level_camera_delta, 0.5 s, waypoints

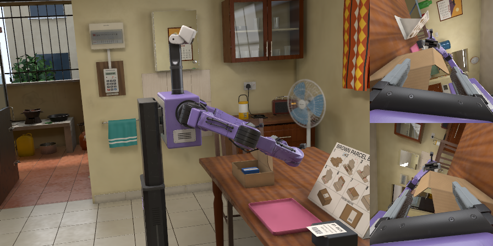R 446 496 1899, -14 -1 99, 45 89 7, 94. L 398 497 2209, 17 -1 -99, -44 -89 -7, 94. Base. Camera 1476, -1 18 98, 100 6 0

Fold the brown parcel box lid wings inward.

R498499507500500499500 L500499495500500500500 B500500500
